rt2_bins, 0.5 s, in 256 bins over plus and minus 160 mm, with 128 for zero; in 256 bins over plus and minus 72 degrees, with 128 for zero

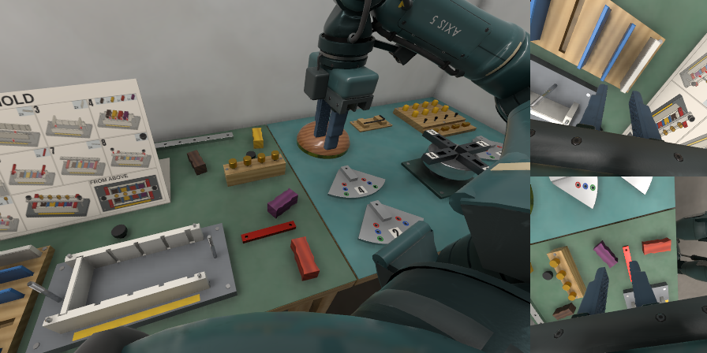R 327 -312 239, 0 0 -100, -96 27 0, 29. L 528 249 117, 0 -1 -100, 100 4 -1, 30. Base. Camera 99 -44 464, 61 -39 -69, -53 -85 0

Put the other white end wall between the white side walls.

0 128 128 128 128 128 128 189 147 144 106 128 128 102 186 128 128 128
